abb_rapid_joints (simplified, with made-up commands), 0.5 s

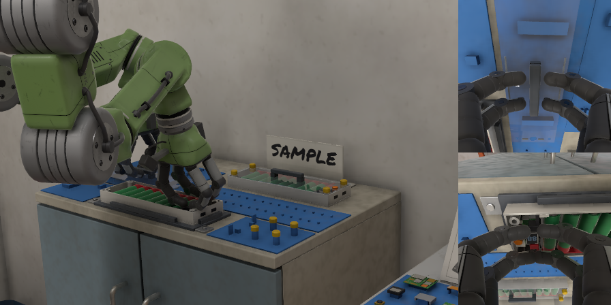R joints -22 -20 21 106 137 113 74, 405 -92 23, 25 0 -97, 1 100 0, 6, tips 18 -12 130, 18 11 130, -18 5 129, -18 -5 129. L joints -6 2 30 68 137 124 -38, 509 156 13, 0 0 -100, 100 -1 0, 19, tips 18 18 130, 18 -18 130, -18 -18 130, -18 17 130. Torso joints 808. Base. Camera -505 -939 427, 74 63 -24, 64 -77 -4
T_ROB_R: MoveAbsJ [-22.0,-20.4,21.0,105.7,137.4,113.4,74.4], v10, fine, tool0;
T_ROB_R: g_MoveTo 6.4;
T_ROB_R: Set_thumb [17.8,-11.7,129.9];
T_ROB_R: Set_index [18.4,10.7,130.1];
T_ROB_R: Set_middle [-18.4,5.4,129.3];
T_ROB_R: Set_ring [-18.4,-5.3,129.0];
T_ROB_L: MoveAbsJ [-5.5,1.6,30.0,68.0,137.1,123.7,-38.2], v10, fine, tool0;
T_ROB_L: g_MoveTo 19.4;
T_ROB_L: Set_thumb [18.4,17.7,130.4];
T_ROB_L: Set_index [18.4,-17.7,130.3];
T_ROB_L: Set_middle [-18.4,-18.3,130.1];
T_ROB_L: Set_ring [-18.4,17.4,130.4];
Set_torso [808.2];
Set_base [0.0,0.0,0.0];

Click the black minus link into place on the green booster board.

T_ROB_R: MoveAbsJ [-22.0,-20.8,21.8,106.2,136.3,115.2,73.4], v10, fine, tool0;
T_ROB_R: g_MoveTo 9.5;
T_ROB_R: Set_thumb [17.8,-13.7,130.1];
T_ROB_R: Set_index [18.4,12.7,130.4];
T_ROB_R: Set_middle [-18.4,6.5,129.4];
T_ROB_R: Set_ring [-18.4,-7.7,129.2];
T_ROB_L: MoveAbsJ [-5.5,1.3,30.3,68.3,136.9,124.0,-38.4], v10, fine, tool0;
T_ROB_L: g_MoveTo 6.5;
T_ROB_L: Set_thumb [18.4,11.1,130.4];
T_ROB_L: Set_index [18.4,-9.6,130.4];
T_ROB_L: Set_middle [-18.4,-11.9,130.1];
T_ROB_L: Set_ring [-18.4,9.4,130.5];
Set_base [0.1,0.1,0.0];
